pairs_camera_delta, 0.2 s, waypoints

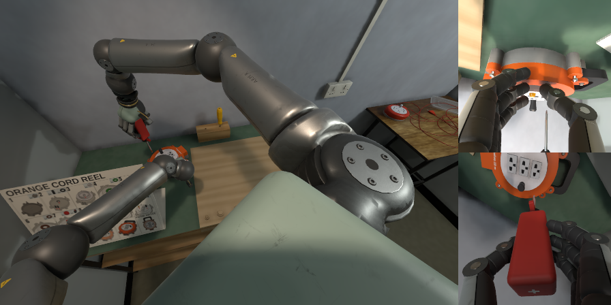R -378 -102 695, -24 48 85, -49 69 -53, 36, tips 0 -28 145, 23 24 145, 0 26 146, -23 19 146. L -262 71 792, -44 4 90, -77 51 -39, 13, tips 0 16 145, 23 -15 147, 0 -15 147, -23 -15 147. Base. Head -46 52. Camera 1539, 0 -62 -79

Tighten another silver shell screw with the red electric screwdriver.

R: position x=+45 y=-14 z=-4 rotation rx=-0.6 ry=-5.6 rz=-7.1 grip=-15 thumb thumb_x=+0 thumb_y=+33 thumb_z=-14 index index_x=+0 index_y=-21 index_z=-7 middle middle_x=+0 middle_y=-19 middle_z=-5 ring ring_x=+0 ring_y=-10 ring_z=-3 | L: position x=+0 y=+7 z=+9 rotation rx=-0.2 ry=+0.8 rz=-0.5 grip=+5 thumb thumb_x=+0 thumb_y=+5 thumb_z=+3 index index_x=+0 index_y=-1 index_z=+0 middle middle_x=+0 middle_y=-1 middle_z=+0 ring ring_x=+0 ring_y=-1 ring_z=+0 | base forward=+0 left=+0 turn_left=+0.0
